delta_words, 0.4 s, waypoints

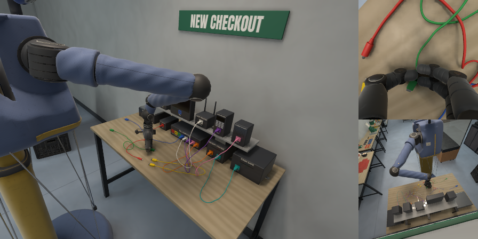R -166 783 1082, 0 100 0, -10 0 100, 0, tips 0 -12 158, 15 5 160, -15 9 160. Base. Camera 787, 3 45 89, 100 -6 0

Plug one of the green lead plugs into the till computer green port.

R right 1 tipaway 0 open 3t500494500i500510500m500507500 B500500500
